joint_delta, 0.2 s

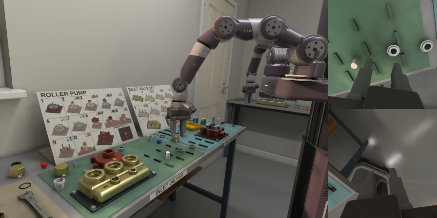R joints 80 26 61 61 0 32 -27, 132 -590 152, 0 -1 -100, -79 -62 1, 24. L joints 6 64 14 75 0 28 -60, 518 238 92, -1 0 -100, -80 -60 1, 34. Torso joints 888. Base. Camera 364 1067 378, 25 -95 -20, -96 -27 5

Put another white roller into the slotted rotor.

R500501500499499500501500 L553562472423492539455500 B500500500
